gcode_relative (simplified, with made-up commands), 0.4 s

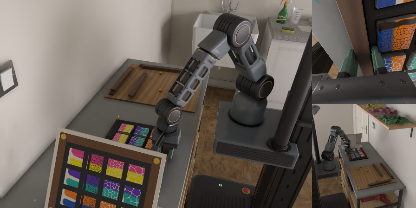R 354 312 30, 0 0 -100, 100 1 0, 32. Base. Camera 221 1071 737, 19 -82 -54, -97 -25 4

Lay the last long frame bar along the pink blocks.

G91 G1 X4.5 Y-5.5 Z31.6
